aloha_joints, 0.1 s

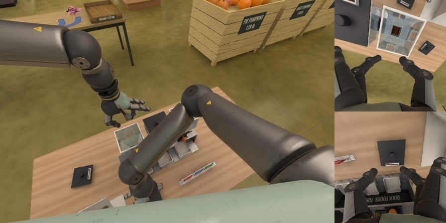R joints 74 -13 -123 108 -67 -24 106, 216 64 133, 0 -1 -100, -26 97 -1, 53, tips 0 -40 146, 23 98 133, 0 30 147, -23 100 131. L joints 117 32 -115 121 -67 14 118, 451 125 397, 1 -4 -100, -51 86 -4, 41, tips 0 30 145, 23 -102 130, 0 -29 147, -23 -103 129. Torso joints 886. Base. Camera 129 -7 864, 59 -7 -80, -12 -99 0
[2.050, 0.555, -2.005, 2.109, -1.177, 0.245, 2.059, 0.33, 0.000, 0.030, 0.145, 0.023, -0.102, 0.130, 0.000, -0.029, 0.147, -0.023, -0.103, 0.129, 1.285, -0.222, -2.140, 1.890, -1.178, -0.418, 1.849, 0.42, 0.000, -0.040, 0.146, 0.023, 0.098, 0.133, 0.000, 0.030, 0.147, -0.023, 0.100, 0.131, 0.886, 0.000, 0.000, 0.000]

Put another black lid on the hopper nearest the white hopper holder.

[2.034, 0.705, -2.075, 2.162, -1.184, 0.168, 2.075, 0.33, 0.000, 0.030, 0.144, 0.023, -0.102, 0.130, 0.000, -0.028, 0.146, -0.023, -0.102, 0.130, 1.125, -0.180, -2.142, 1.753, -1.168, -0.519, 1.704, 0.33, 0.000, -0.033, 0.146, 0.023, 0.102, 0.129, 0.000, 0.026, 0.146, -0.023, 0.102, 0.129, 0.887, 0.000, 0.000, 0.000]
